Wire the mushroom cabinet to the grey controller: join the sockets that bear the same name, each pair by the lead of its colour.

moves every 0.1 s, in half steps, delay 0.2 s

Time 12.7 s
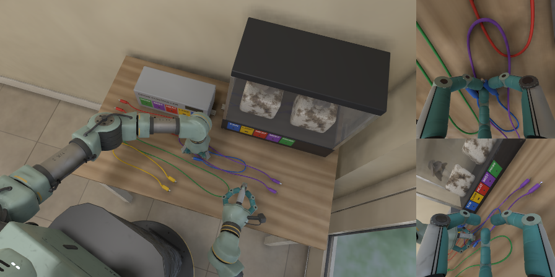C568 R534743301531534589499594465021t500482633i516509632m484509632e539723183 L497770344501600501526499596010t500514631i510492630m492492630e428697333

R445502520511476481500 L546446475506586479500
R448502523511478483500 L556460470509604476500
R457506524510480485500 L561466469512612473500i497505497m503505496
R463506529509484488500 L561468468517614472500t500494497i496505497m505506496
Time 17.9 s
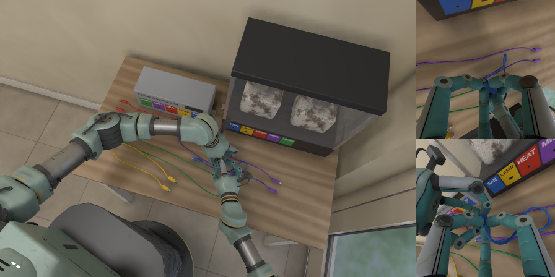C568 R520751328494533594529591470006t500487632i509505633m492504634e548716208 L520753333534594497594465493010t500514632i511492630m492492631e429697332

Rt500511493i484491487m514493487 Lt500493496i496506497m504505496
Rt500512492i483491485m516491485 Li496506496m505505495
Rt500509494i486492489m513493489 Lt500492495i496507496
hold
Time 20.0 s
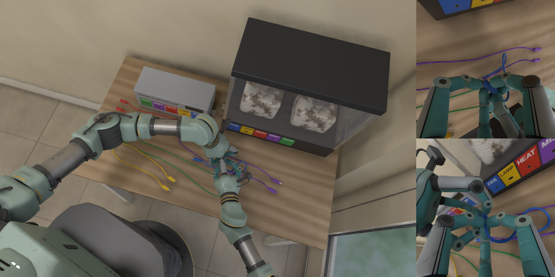C568 R520751328494533594529591470002t500489632i508504632m493503632e548716208 L520753333535594497594465493019t500519632i513490631m488490631e429697332

Lt500501501
Li502500501m498500501
Lm498500500
hold
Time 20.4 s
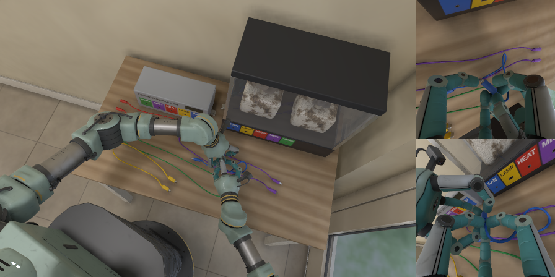C568 R520751328494533594529591470002t500489632i508504632m493503632e548716208 L520753333534594497594465493027t500522633i518489632m482489633e429697332

L493488502
L489472507
L484456513
L481450516
L482456513
hold
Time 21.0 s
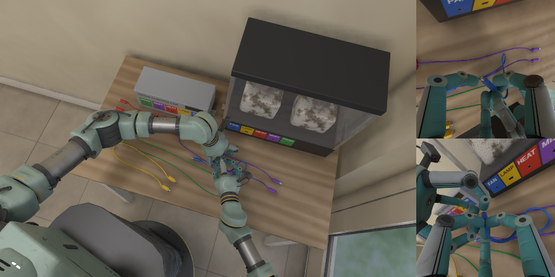C568 R520751328494533594529591470002t500489632i508504632m493503632e548716208 L518748335535594497594465493028t500522633i519489632m481489633e427694334

L493486502
hold
hold
hold
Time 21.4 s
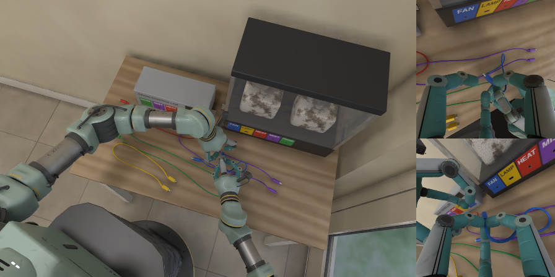C568 R520751328494533594529591470002t500489632i508504632m493503632e548716208 L517745336534594497594465493028t500522633i519489632m481489633e426693336

hold
R499502508501506503500 L487482500
R501508520506514507500 L474468501503494499500
R504518536510528512500 L449466504509478493500
R506524547514538518500 L423480505516460485500
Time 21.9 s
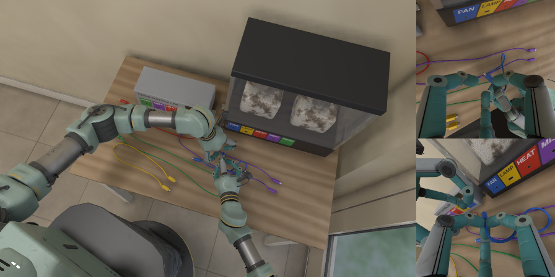C568 R521752330497532595526592470002t500489632i508504632m493503632e546718209 L515742336535594498594465494028t500522633i519489632m481489633e425692337

R509532561517550523500 L394496509524438477500
R513536569520558527500t500511493i484491487m515492488 L372502510529424468500e376550517
R516538572521556525500t500512491i482490485m516492486 L358504513533414459500e371568501
R515538568518548522500t500514490i480489483m518491484 L355506512534412451500e373588480
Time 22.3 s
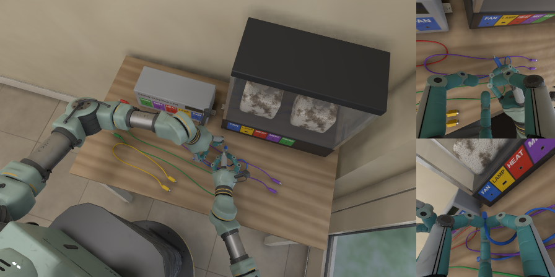C568 R523757341519523595506597475002t500489632i508504633m493503632e529733214 L498741339543587525586453519028t500522633i519489632m481489633e408695342

R514532559512532513500m518490483 L356506512532416444500
R511524549505518508500i480489482 L364506511531422441500
R512516543t500513491i482490484m517491485 L379504510527434444500
R512510537t500510493i485491488m514493489 L397504508525446452500
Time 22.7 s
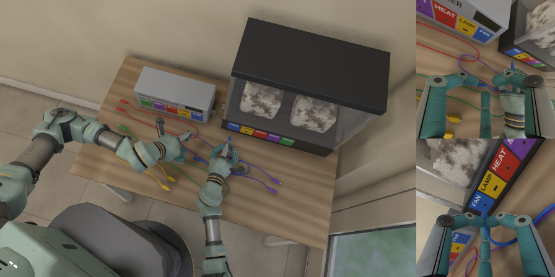C568 R526762349534519592495598482002t500489632i508504633m493503632e508742225 L478742342547568556557428540028t500522633i519489632m481489633e387710337

R509506522500502500500 L423502507520460463500
L447500506514470473500
R502498501 L470500501
L487498500505492493500
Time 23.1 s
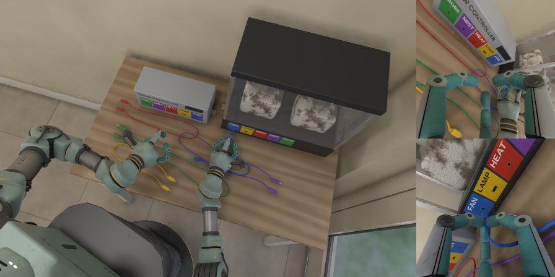C568 R528764354535519592494598482002t500489633i508504633m494503632e506741231 L463742344543549575526413542028t500522633i519489632m481489633e374720329

hold
hold
hold
hold
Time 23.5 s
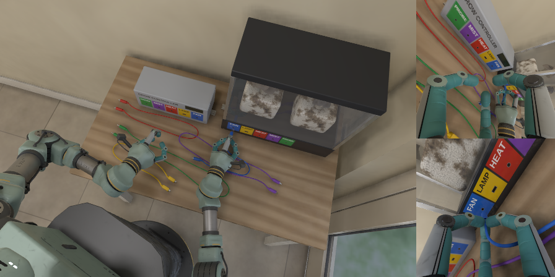C568 R528764354535519592494598482002t500489633i508504633m494503632e506741231 L461742345542547578522412541028t500522633i519489632m481489633e373721328

hold
R501496496
L501498496
R503496497
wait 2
L501496498
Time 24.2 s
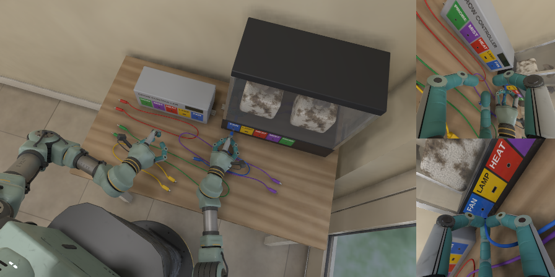C568 R528764354535519592494598482002t500489633i508504633m494503632e506741231 L461742345542547578522412541028t500522633i519489632m481489633e373721327

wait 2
R502496507
R503496516502500501500
R504496523
R503500520e482496530
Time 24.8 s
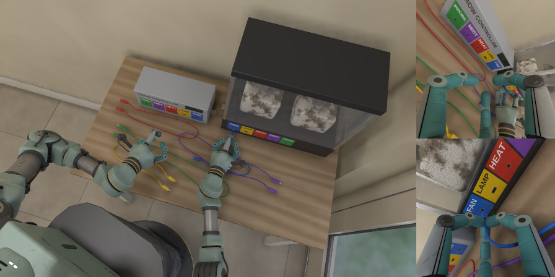C568 R529764356535519592494598482002t500489633i508504633m494503632e506741232 L462742345542547578522412541028t500522633i519489632m481489633e373721327

R504502518
R505506515
R505506515t500512492i483490486m516492487
Rt500513491i481489484m517491485
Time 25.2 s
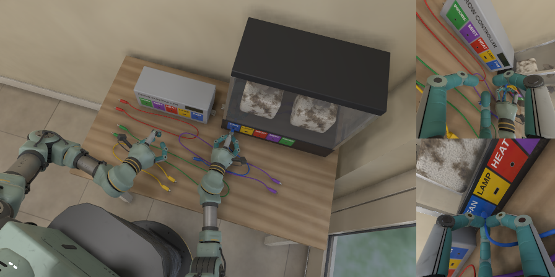C568 R529764358535519592494598483002t500489632i508504633m493503632e504740235 L461742344542547578522412541028t500522633i519489632m481489633e373721327

Rt500514490i480488482m519490483
hold
Rm519489482
hold
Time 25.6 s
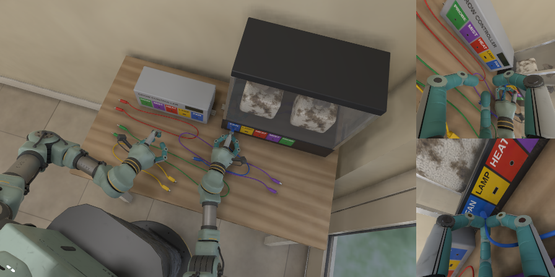C568 R529765358535518592494598483002t500490632i508505633m493504632e503740236 L462742344542547578522412541028t500522633i519489632m481489633e374721328

R504498512
R504498518
R506496524
R507496528
R506494524
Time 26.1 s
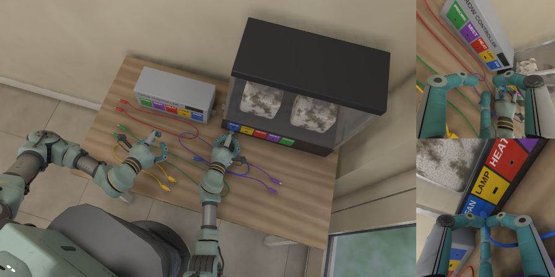C568 R529765359535518592494598483002t500490632i508505633m493504632e502740237 L462742344542547578522412541028t500522633i519489632m481489633e374721328

R508490524
R508488524
hold
hold
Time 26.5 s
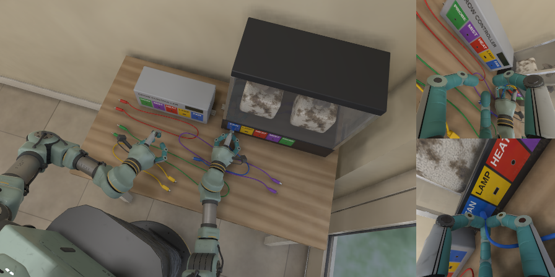C568 R529765360535519592493598482003t500490631i508505633m493504632e503739238 L462742344542546578522411541028t500522633i519489632m481489633e374721328

hold
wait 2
R503490514
R502492507
R499496497
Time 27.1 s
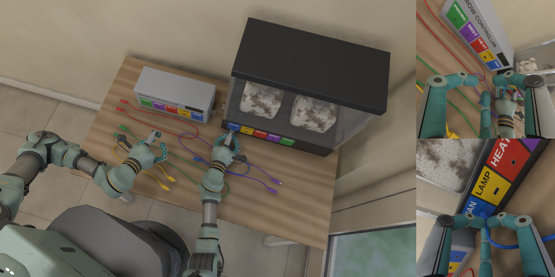C568 R529765360535519592493598482003t500490630i508506632m493504631e503739238 L462742344542547578522411541028t500522633i519489632m481489633e374721328

R496498492
R496498492
hold
hold
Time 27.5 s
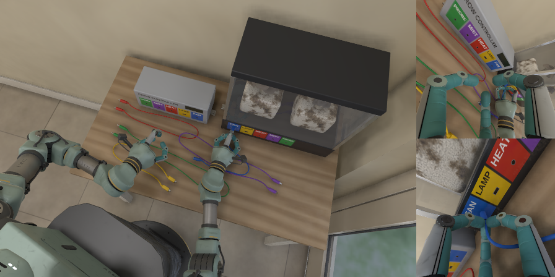C568 R529765360535519592494598483002t500490631i508505633m494504632e503740236 L462742345542547578522412541028t500522633i519489632m481489633e373721328

Rt500513491i481489483m517491484
Rt500511492i484491486m515492487
Rt500513491i482490484m516491485
Rt500510492i484491486m514493487 L493498502
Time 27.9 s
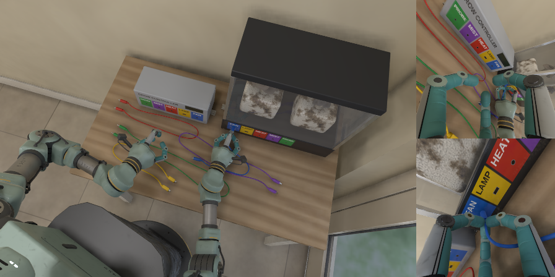C568 R529765359535518592494598483002t500489632i508504633m494503633e503740236 L462742345542547578522412541028t500522633i519489632m481489633e373721328

Rt500502496i495497493m504499494 L482496508
Rt500491501i507505498m491506499 L466496517
Rt500488502i512507500m487508501 L451496529
R497492486t500488501i513508501m486509501 L446496531
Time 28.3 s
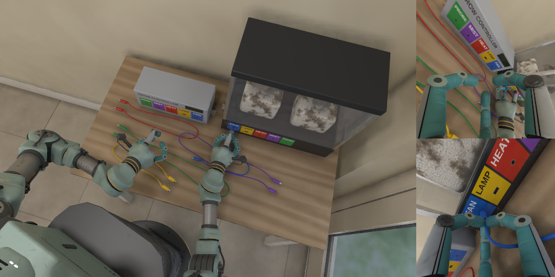C568 R529765359535519592494598483003t500488631i508504632m493503632e503740236 L460742346542547578522412541028t500522633i519489632m481489633e371720328

R494482470t500495500i508504501m492505501 L451496529
R489466449498502499500i503502500m497502500 L467496520
R481446425493500502500
R474426405486500503500 L495498502
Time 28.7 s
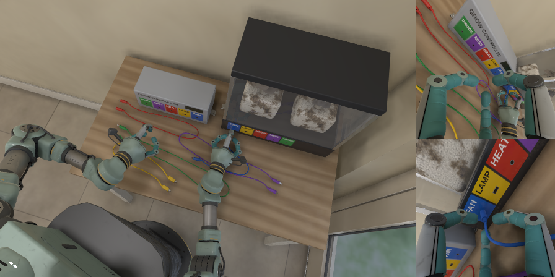C568 R528763356536519591494598482031t500477633i520512632m479512632e505741232 L451742351542547578522412541028t500522633i519489632m481489633e361714330

R467410389478500507500 L499498497
R456420396466500511500
R446446422449498517500e521490495
R439476451434496522500e490492550
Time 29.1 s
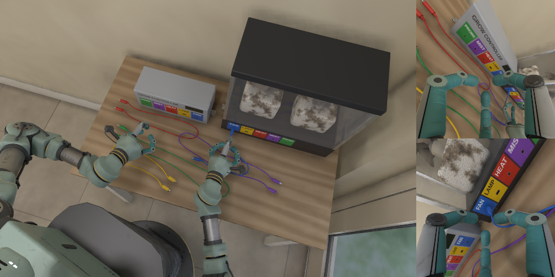C568 R525753342536527589491596475031t500477633i520512632m479512632e515741218 L451742352542547578522412541028t500522633i519489632m481489633e360714331

R433500479421494528500
R429518497412494529500e456476633
R425528506407494531500e462454659
R424534510400494533500e449438671
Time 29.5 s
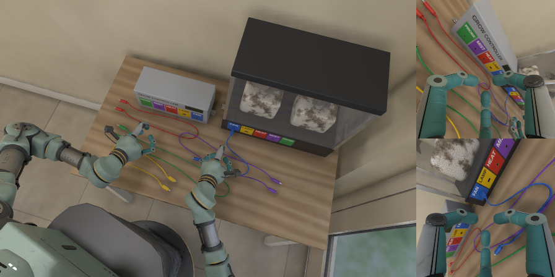C568 R515750333529561574480579442031t500477633i520512632m479512632e512739229 L450742352542547578522412541028t500522633i519489632m481489633e360714331

R428532509404494534500e434430663
R433528509411492531500
R445522505430494527500
R457516501448494519500
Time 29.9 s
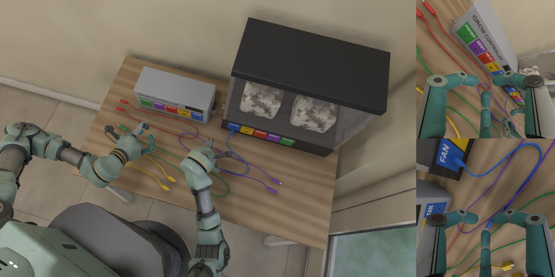C568 R502757334512594531472533410031t500477633i520512632m479512632e503729255 L450742352542547578522412541028t500522633i519489632m481489633e360714331

R475510499467496513500e485456552
R488504498483498506500e499472530
L501496496
hold
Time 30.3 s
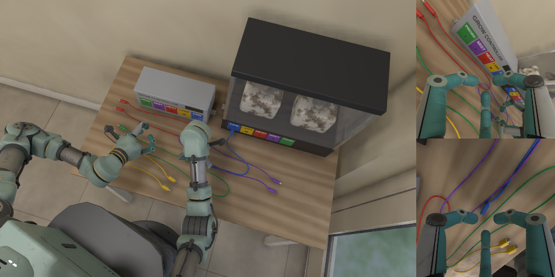C568 R495761334500600502473502404031t500477633i520512632m479512632e498722266 L450742352542547578522412541028t500522633i519489632m481489633e360714330

hold
R500496496
hold
hold
hold
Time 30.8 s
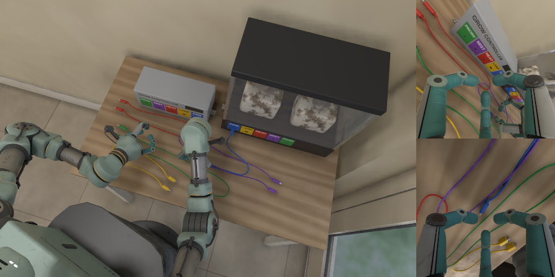C568 R495761334500600500473500404031t500477633i520512632m479512632e498721266 L450742352542547578522412541028t500522633i519489632m481489633e360714331

hold
R501498496
hold
R502498494
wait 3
R497516497500498500500t500503500i497498500m503498500
R494536498500496500500t500505498i496497498m505497498
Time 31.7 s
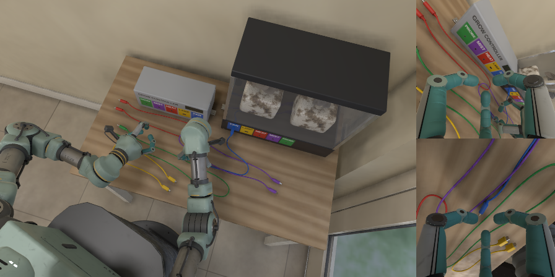C568 R495761334500600501473500404031t500477633i520512632m480512632e498722266 L450742352542547578522412541028t500522633i519489632m481489633e360714331

R494556498t500502500i498499500m502499500
R496560499500496500500t500504498i495497497m505497497
R498554499t500508495i489494493m511494493
R499542497t500501499i497499499m503498499
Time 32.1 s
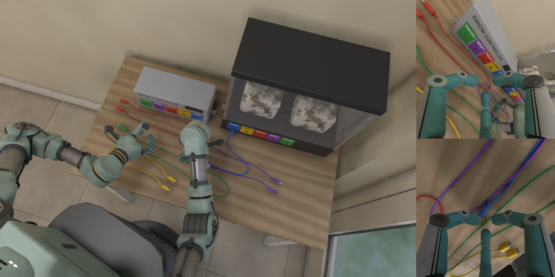C568 R494770334500600500475500403020t500482631i515509630m485509631e498723265 L450742352542547578522412541028t500522633i519489632m481489633e360714331

R499524497t500496503i504502504m496502504
R500510496m493504505
hold
hold
